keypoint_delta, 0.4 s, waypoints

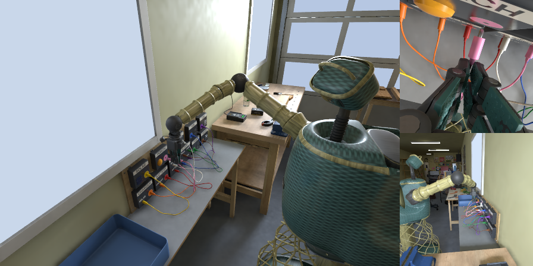R -156 733 1031, -4 100 2, 47 0 88, 5. Base. Camera 942, -1 48 88, 100 2 0

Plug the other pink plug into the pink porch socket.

R490501506502500505497500496 B500500500
